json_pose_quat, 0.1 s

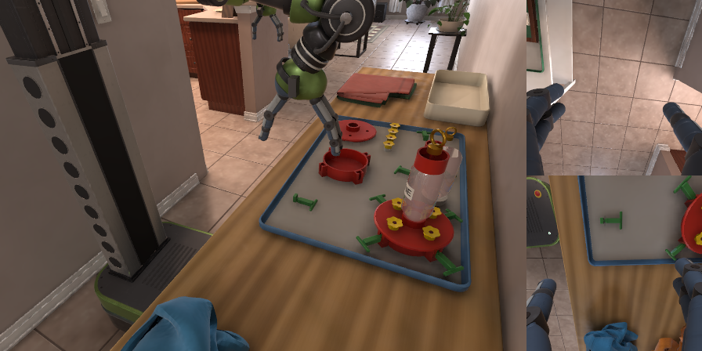R 666 -143 215, 0 0 -100, 100 0 0, 126, tips 0 -75 146, 12 74 147, -12 74 147. L 239 739 207, 0 0 -100, -100 6 0, 110, tips 0 64 146, 12 -63 147, -12 -63 147. Base. Camera 824 -661 510, -34 74 -57, 92 39 -5
{"right": {"position": [0.666, -0.143, 0.215], "rotation": [0.000, -0.707, -0.707, 0.002], "gripper": 0.126, "thumb": [0.000, -0.075, 0.146], "index": [0.012, 0.074, 0.147], "middle": [-0.012, 0.074, 0.147]}, "left": {"position": [0.239, 0.739, 0.207], "rotation": [0.002, 0.687, -0.727, 0.000], "gripper": 0.110, "thumb": [0.000, 0.064, 0.146], "index": [0.012, -0.063, 0.147], "middle": [-0.012, -0.063, 0.147]}, "base": [0.000, 0.000, 0.000]}

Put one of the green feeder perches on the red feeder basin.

{"right": {"position": [0.667, -0.144, 0.215], "rotation": [0.000, -0.707, -0.707, 0.001]}, "left": {"position": [0.290, 0.702, 0.182], "rotation": [0.003, 0.607, -0.795, 0.000], "gripper": 0.091, "thumb": [0.000, 0.053, 0.146], "index": [0.012, -0.052, 0.147], "middle": [-0.012, -0.052, 0.147]}}
